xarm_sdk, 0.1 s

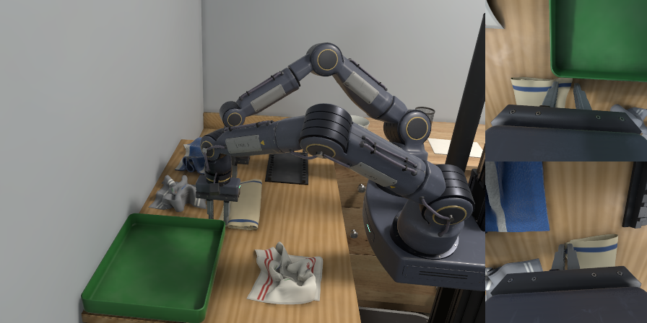R 591 -103 14, 0 0 -100, -100 1 0, 5. L 593 124 21, 0 0 -100, 100 -1 0, 30. Base. Camera 418 1105 706, 10 -88 -46, -99 -13 2
right.set_servo_cartesian([591.4, -103.0, 13.8, 179.9, 0.0, -90.5])
right.set_gripper_position(36)
left.set_servo_cartesian([593.1, 124.2, 21.5, -179.8, 0.0, 89.2])
left.set_gripper_position(232)
base.move(0.0, 0.0, 0.0)

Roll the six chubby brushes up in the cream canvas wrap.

right.set_servo_cartesian([591.5, -103.5, 12.0, 180.0, 0.0, -90.5])
right.set_gripper_position(48)
left.set_servo_cartesian([589.9, 124.0, 22.7, -179.8, 0.0, 89.2])
base.move(0.0, 0.1, 0.0)
